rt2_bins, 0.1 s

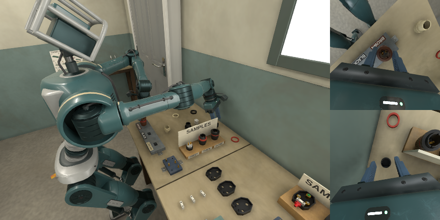R 641 -132 63, 18 -30 -94, -87 -50 -1, 52. L 276 95 83, -15 21 -97, 80 60 0, 43. Base. Camera 103 -684 598, 33 79 -53, 90 -43 -8

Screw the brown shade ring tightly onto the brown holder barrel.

0 128 128 128 128 128 128 135 128 128 128 128 128 128 130 128 128 128
